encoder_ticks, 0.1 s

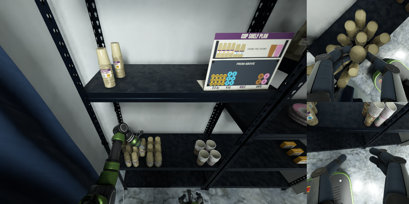R joints -5 -46 127 25 -48 70, 309 -217 756, 60 -32 -73, -11 -94 32, 55, tips 0 -37 146, 12 35 146, -12 36 146. L joints -2 20 81 46 -109 44, 612 87 807, 34 -33 -88, -76 -65 -5, 32, tips 0 25 145, 12 -24 146, -12 -24 146. Torso joints 579. Base. Head 0 38. Camera 118 0 1597, 79 0 -62, 0 -100 0
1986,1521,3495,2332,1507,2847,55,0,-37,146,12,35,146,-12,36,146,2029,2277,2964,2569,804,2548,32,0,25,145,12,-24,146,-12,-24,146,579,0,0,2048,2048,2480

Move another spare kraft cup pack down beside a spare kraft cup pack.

1986,1521,3495,2332,1508,2847,56,0,-37,146,12,36,146,-12,36,146,2044,2338,2792,2552,819,2419,17,0,12,141,12,-11,143,-12,-13,143,579,0,0,2048,2047,2481
